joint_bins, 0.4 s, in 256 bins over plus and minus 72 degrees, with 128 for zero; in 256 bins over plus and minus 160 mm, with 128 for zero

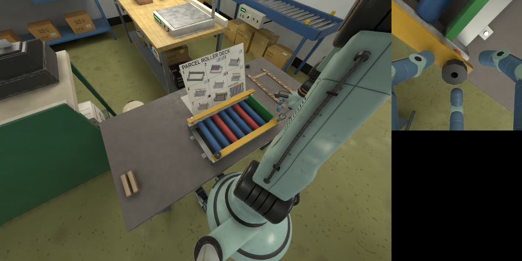R joints 69 20 114 12 44 1, 143 -409 110, 0 0 -100, 20 -98 0, 60, tips 0 -38 146, 33 19 146, -32 19 147. Torso joints 264. Base. Head -31 60. Camera 30 176 645, 43 -26 -87, -51 -86 0

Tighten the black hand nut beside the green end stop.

126 135 115 127 133 132 107 128 129 128 128 128 128 128 128 128 128 128 128 128 128 128
